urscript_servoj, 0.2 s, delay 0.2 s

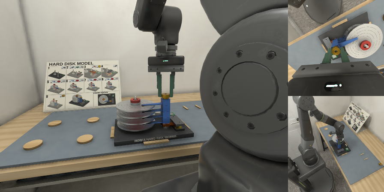R joints -2 21 112 0 47 -148, 401 -51 151, 0 0 -100, 50 87 0, 27. Torso joints 476. Base. Camera -23 175 261, 92 -32 -24, -34 -94 -3
servoj([-0.0426, 0.3661, 1.9522, -0.0016, 0.8183, -2.5784])
rq_move(192)
set_torso([0.476])
set_base([0.000, 0.000, 0.0000])

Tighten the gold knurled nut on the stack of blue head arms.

servoj([-0.0430, 0.3683, 1.9506, -0.0029, 0.8190, -2.2938])
rq_move(217)
set_base([0.000, 0.000, -0.0001])
